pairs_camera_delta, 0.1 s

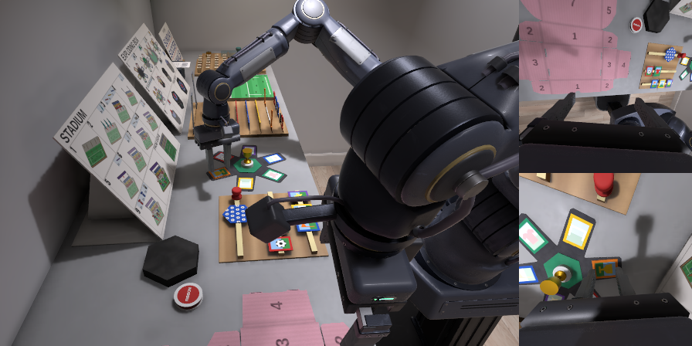R -111 -23 979, -1 82 57, -88 26 -40, 36. L 87 120 382, -3 65 76, -6 -76 65, 110. Base. Camera 567, 1 -82 -57

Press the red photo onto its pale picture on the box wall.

R: position x=+6 y=-28 z=-30 rotation rx=-0.1 ry=+0.3 rz=+0.4 | L: position x=+1 y=+0 z=+0 rotation rx=+0.0 ry=+0.0 rz=+0.0 | base forward=+0 left=+0 turn_left=+0.0
